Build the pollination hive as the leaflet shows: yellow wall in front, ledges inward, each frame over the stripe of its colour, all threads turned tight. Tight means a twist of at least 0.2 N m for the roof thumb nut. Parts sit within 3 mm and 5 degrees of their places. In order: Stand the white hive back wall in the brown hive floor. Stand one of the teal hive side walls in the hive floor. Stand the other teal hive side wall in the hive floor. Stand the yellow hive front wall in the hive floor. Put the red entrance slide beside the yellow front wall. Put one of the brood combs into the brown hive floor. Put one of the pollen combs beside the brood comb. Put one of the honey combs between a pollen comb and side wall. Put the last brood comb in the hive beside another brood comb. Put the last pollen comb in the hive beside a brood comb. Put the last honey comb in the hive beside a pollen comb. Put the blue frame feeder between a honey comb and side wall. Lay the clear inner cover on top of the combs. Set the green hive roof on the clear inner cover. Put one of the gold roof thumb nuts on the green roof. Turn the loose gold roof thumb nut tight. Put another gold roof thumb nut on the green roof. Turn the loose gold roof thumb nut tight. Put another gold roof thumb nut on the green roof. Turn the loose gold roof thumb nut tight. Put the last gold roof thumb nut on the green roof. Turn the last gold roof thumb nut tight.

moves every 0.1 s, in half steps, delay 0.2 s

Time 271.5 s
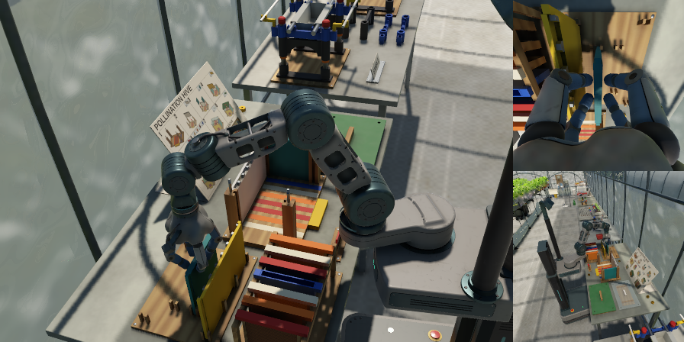C539 R452731455500600500456500590025t500478658i522500658m500522658r478500658e519642466

Rt500516489i472500481m500473481r527500481
Rt500525480i460500466m500460467r540500467
hold
Rt500524484i461500470
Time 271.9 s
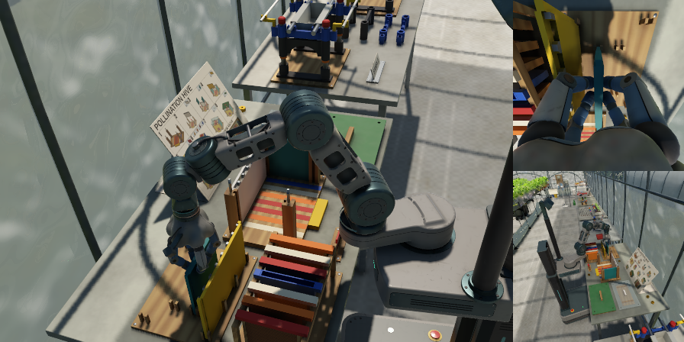C539 R452732455500600500456500590019t500481656i519500657m500519657r481500657e519642466

R500490500t500524485m500462471r538500471
R501472502i462500471
R502444504500498500500
R503418507500494500500
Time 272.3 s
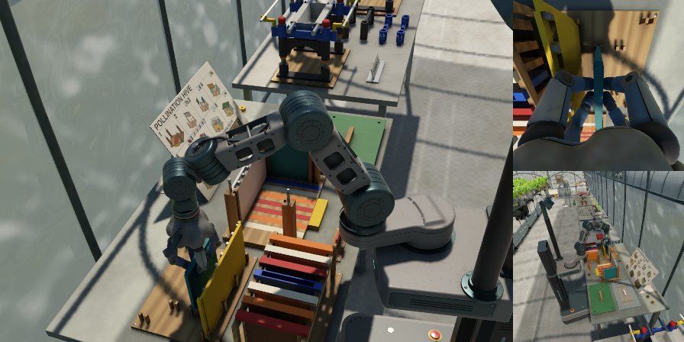C539 R452731455500600500456500590018t500482655i518500656m500518656r482500656e519642466

R508404520500484500500
R517402541500468500500
R523404556499456498500
R526408563499448498500
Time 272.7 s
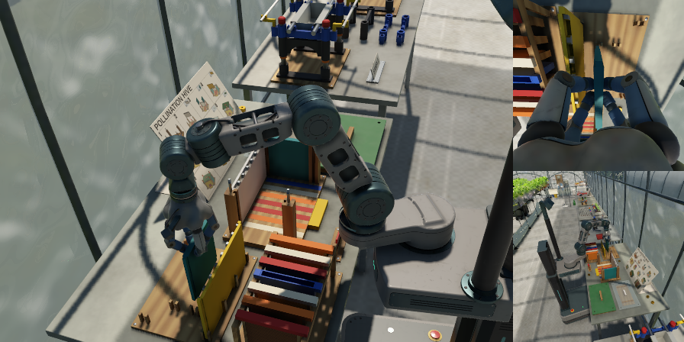C539 R453714458499600500448500586018t500482655i518500656m500518656r482500656e525639470

R531410565502444499500
R536414567502444499500
R547420567502442499500
R556428568501438497500
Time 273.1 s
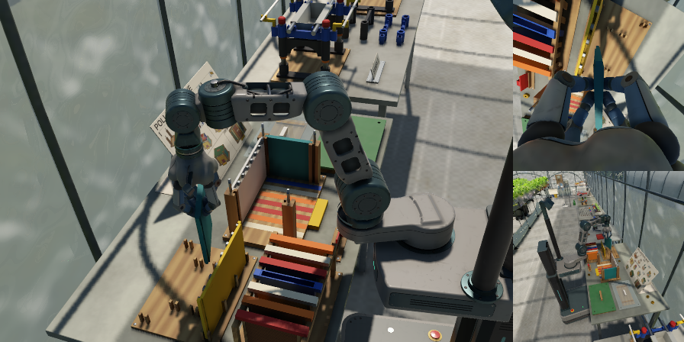C539 R459694471499600500420499560018t500482655i518500656m500518656r482500656e532636478

R567434568499438498500
R572442566499438498500
R575452569501438497500
R578460574502436499500t500523486m500462470r538500470
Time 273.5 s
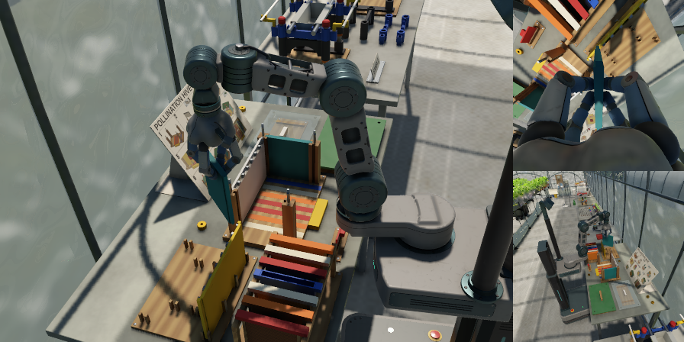C539 R471679485499600500402499520018t500482655i518500656m500518656r482500656e543634485

R580482573502436499500
R576512570501438497500
R559544554499450498500
R532566530499470498500
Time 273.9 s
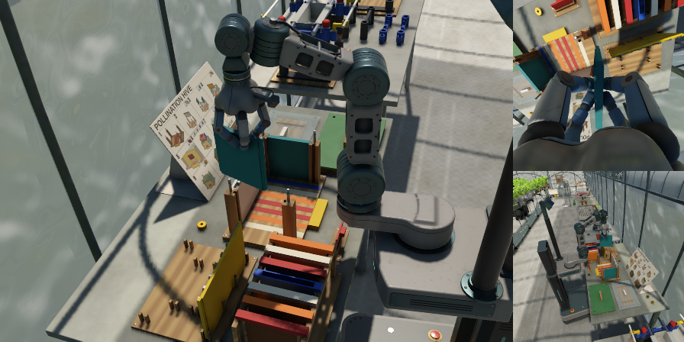C539 R488674500499600500403499474018t500482655i518500656m500518656r482500656e558633493

R513570512
R503558501502498499500
R500536500e509500507
R500514500500500500500
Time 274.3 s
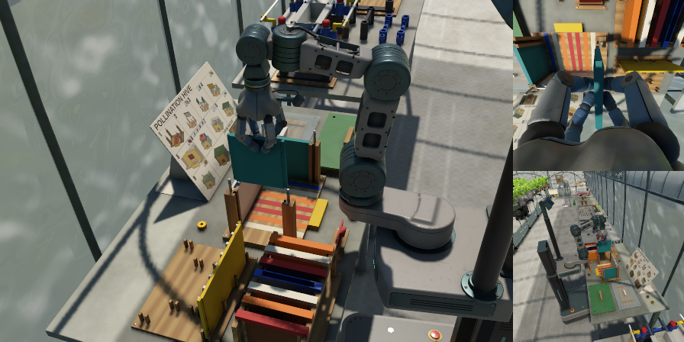C539 R494687506500600500410500456018t500482655i518500656m500518656r482500656e565634495

R501502502
hold
hold
R499500498
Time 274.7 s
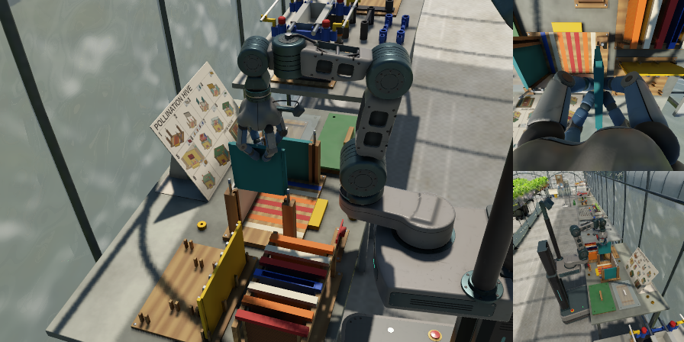C539 R494690506500600500410500456018t500482655i518500656m500518656r482500656e565634496

R495500493499500498500
R494502490
R494502490500500496500
R494502491
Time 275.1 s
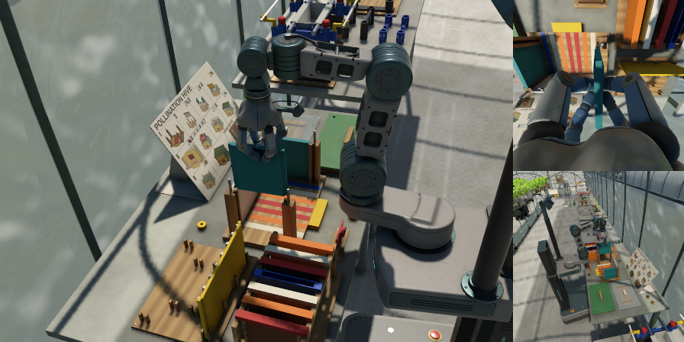C539 R494690505501600500410501456018t500482655i518500656m500518656r482500656e564633495

R495504493499500498500e488500492
R496506495499500498500e490500487
R496508495e492500490
R496508500e496500495
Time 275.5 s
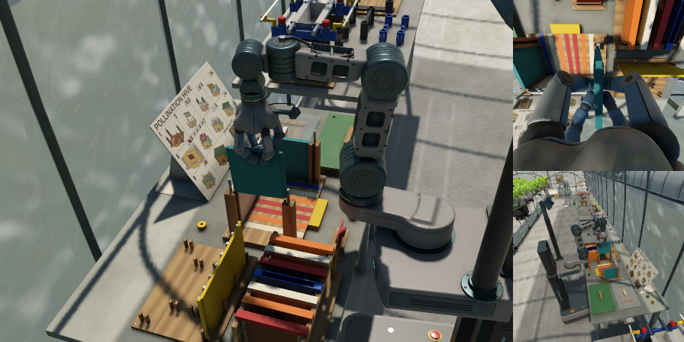C539 R493691503503600500410503456018t500482655i518500656m500518656r482500656e561633494

R497508503t500522487m500461470r539500470e496500495
R496508502
R500510500
R502510499501500502500
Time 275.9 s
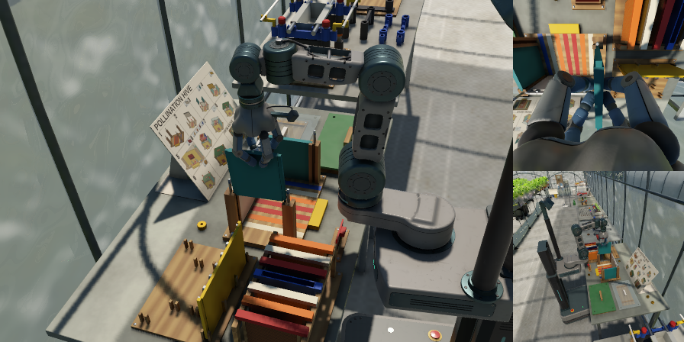C539 R492693503504600499410503456018t500482655i518500656m500518656r482500656e560633493

R500498500500500500500
hold
R498502501
hold
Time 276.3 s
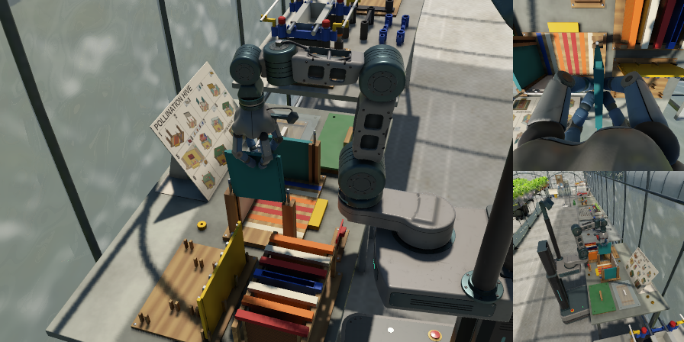C539 R491694503504600499410503456018t500482655i518500656m500518656r482500656e560633493

hold
hold
R498488501
R500480500501500502500
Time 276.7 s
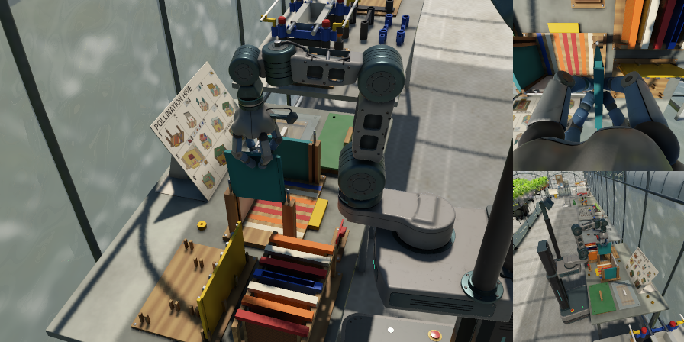C539 R491694503504600499410503456018t500482655i518500656m500518656r482500656e560633493

R505480502
R512484508502500504500
R514490514500500504500e523502514
R516496513500500504500e525502520
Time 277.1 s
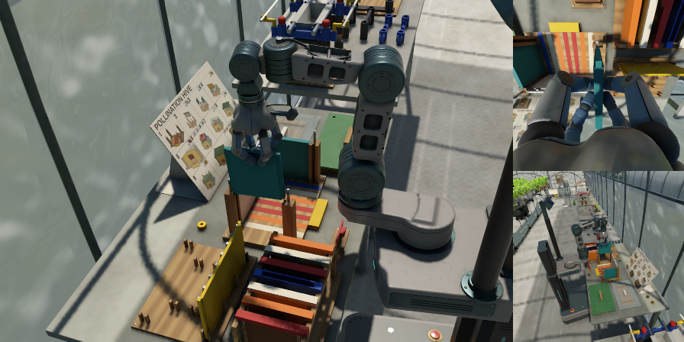C539 R492691504503600500410502456018t500482655i518500656m500518656r482500656e562633494

hold
R505500502
R501500497500500500500
hold
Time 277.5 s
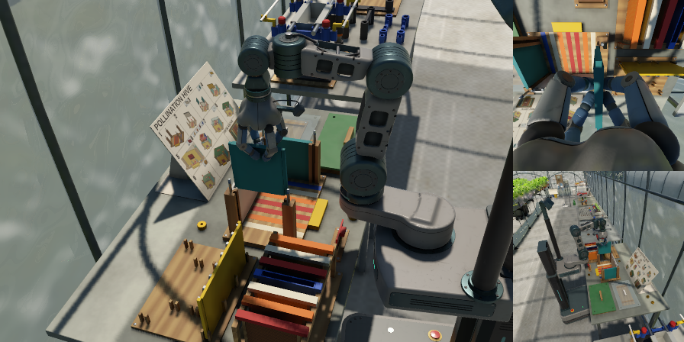C539 R494690506500600500410500456018t500482655i518500656m500518656r482500656e565634496

hold
R497500497499500498500
R495500493
R493502492499500498500
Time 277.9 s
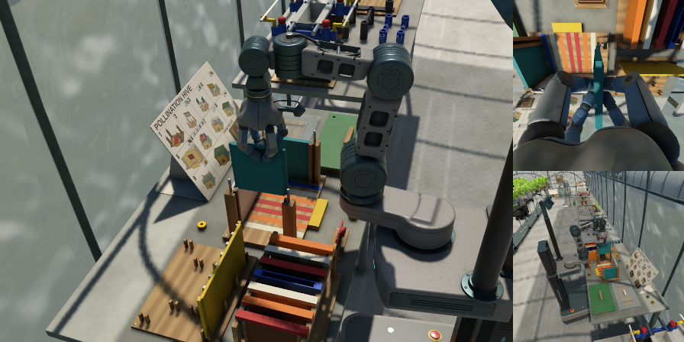C539 R494690506500600500410500456018t500482655i518500656m500518656r482500656e565634496

R494502490500500496500
R494504491t500521488i462500470m500461469r539500469
R495506493499500498500e490500491
R496508495e492500490
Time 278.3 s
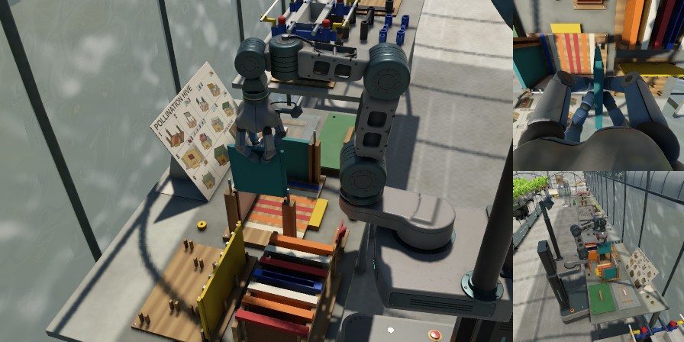C539 R493691504503600500410502456018t500482655i518500656m500518656r482500656e562633496

R494510496
R496510502
R497508503
R496508502
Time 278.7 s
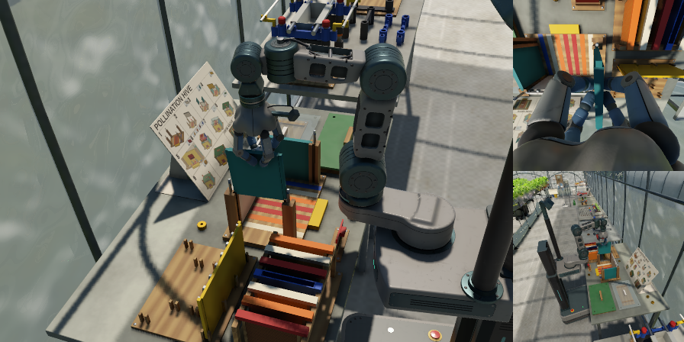C539 R492693503503600500410503456018t500482655i518500656m500518656r482500656e561633495

R500510500
R504510500501502502500
R500498500500500500500
hold
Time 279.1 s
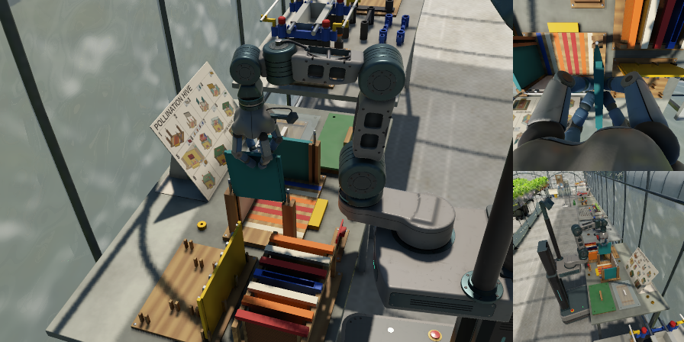C539 R492694503503600499410502456018t500482655i518500656m500518656r482500656e561633495

hold
hold
hold
hold
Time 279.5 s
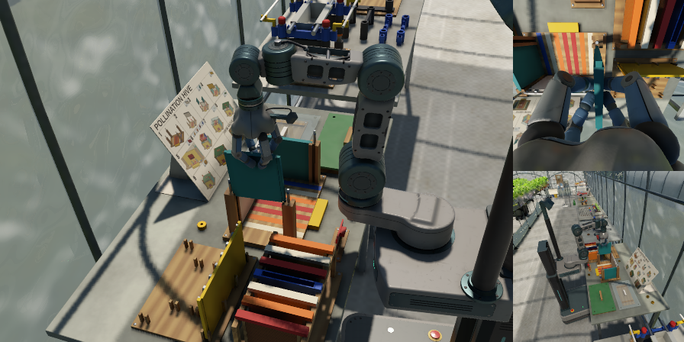C539 R491694503503600499410503456018t500482655i518500656m500518656r482500656e561633495

R498492501
R501482502
R504480505501500502500
R509484507502500504500
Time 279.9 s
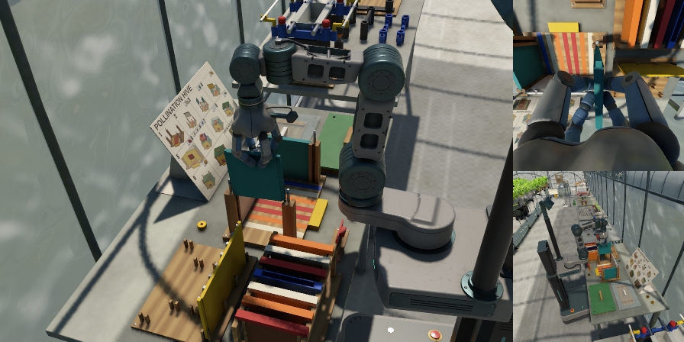C539 R491692503503600500410503456018t500482655i518500656m500518656r482500656e561633494

R515490511500500504500
R516496513502500504500
R509500507
R505500502500500500500t500521489m500460468
